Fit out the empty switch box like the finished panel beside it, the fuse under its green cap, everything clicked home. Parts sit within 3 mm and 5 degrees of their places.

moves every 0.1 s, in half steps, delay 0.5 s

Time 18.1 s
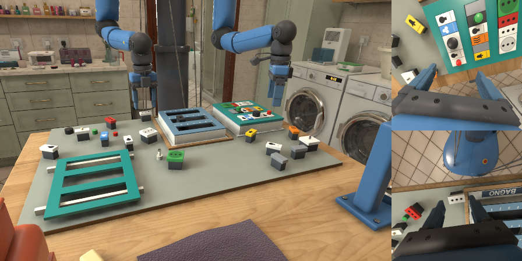C524 R452578477500600500591500542058e404511540 L573567468500600500508500600094e529517532

R501512502
R501524502
R498528501
R500526500500500500473
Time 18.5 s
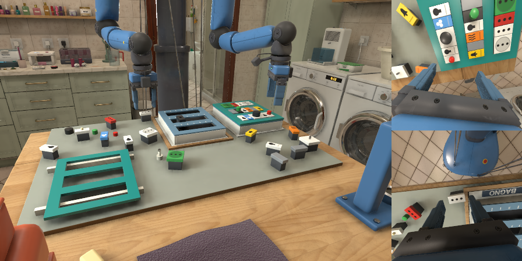C524 R452578477500600500591500542058e404511540 L574567471500600500503500600094e527517535

R500514500
R500504500
hold
hold
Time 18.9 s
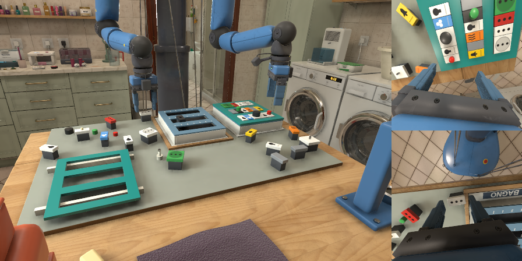C524 R453582477500600500591500542058e404511539 L574567471500600500503500600094e527517535

hold
R500496500
R500482500
R501464502
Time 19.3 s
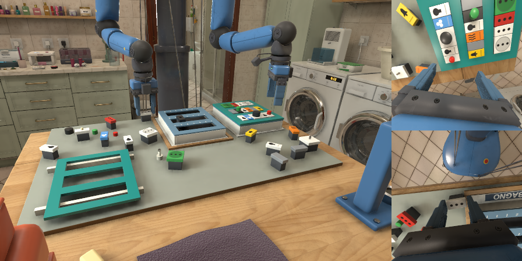C524 R453585477500600500591500542043e404511539 L574567471500600500503500600094e527517535

R508438501500498500500
R522420499500492500500
R550434497500472500500
R576462496501448502500
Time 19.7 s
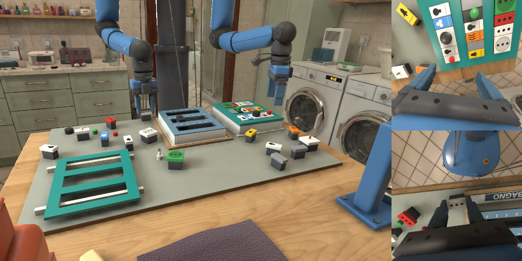C524 R453584477500600500591500542043e404511539 L574567471500600500503500600094e527517535

R588484494503424500500
R590494493502408499500
R588500494500402500500
R585502497500402500500
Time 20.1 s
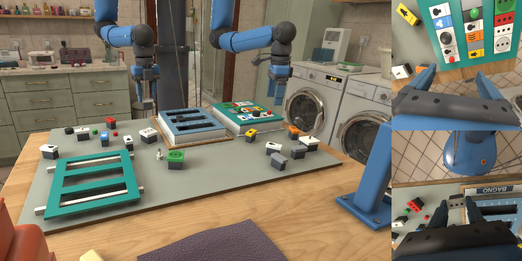C524 R456570477500600499588500547043e403511538 L574567471500600500503500600094e527517535

R578506497502404499500
R565512497502412499500
R539516499499434498500
R517518500499458498500
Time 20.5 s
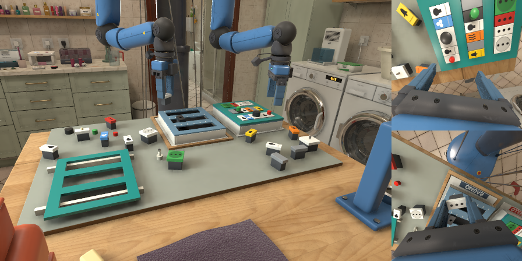C524 R475567476500600500545500589043e410515524 L574567471500600500503500600094e527517535

R503512500500480500500
hold
hold
R500498500
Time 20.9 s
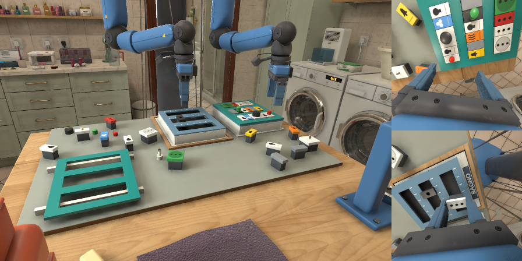C524 R491569475499600500478500597043e422517515 L574567471500600500503500600094e527517535

hold
hold
R502502499
R502506499
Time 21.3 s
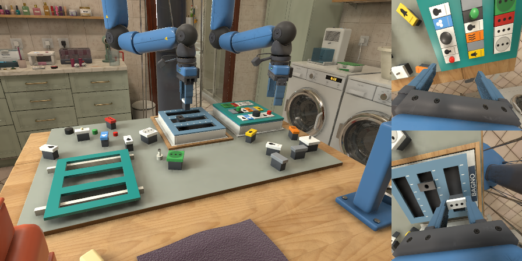C524 R492571475499600500464500593043e423517514 L574567471500600500503500600094e527517535

R502518499
R500532500
R501538502
R498538501
R500532500
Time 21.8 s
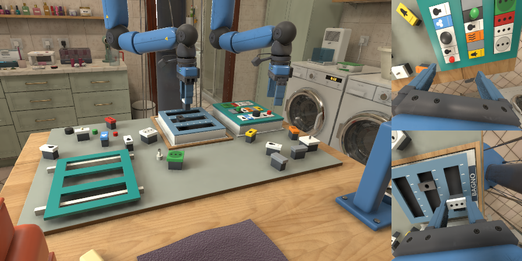C524 R492571475499600500465500594043e423517514 L574567471500600500503500600094e527517535

R498530501
R498536501
R498532501502500499500
hold
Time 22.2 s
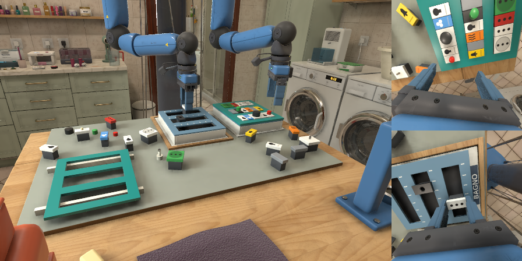C524 R492578475499600500465500594043e423517514 L574567471500600500503500600094e527517535

hold
L503500498
hold
hold
